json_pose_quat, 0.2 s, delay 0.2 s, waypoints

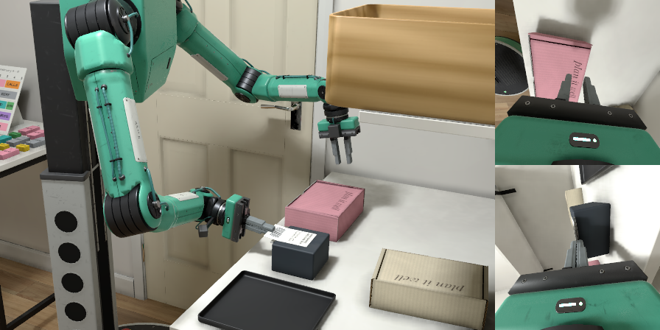R 442 -142 80, 94 -32 -14, -13 4 -99, 0. L 633 154 175, 20 -7 -98, 91 -35 21, 24. Base. Camera 546 -1505 749, -11 93 -34, 99 12 1
{"right": {"position": [0.442, -0.142, 0.080], "rotation": [0.382, -0.439, 0.614, -0.534], "gripper": 0.000}, "left": {"position": [0.633, 0.154, 0.175], "rotation": [0.086, 0.819, 0.565, 0.061], "gripper": 0.024}, "base": [0.000, 0.000, 0.000]}

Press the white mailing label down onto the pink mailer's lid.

{"right": {"position": [0.442, -0.142, 0.100], "rotation": [0.379, -0.444, 0.619, -0.526], "gripper": 0.002}, "left": {"rotation": [0.085, 0.818, 0.565, 0.058]}, "base": [0.000, 0.000, 0.001]}
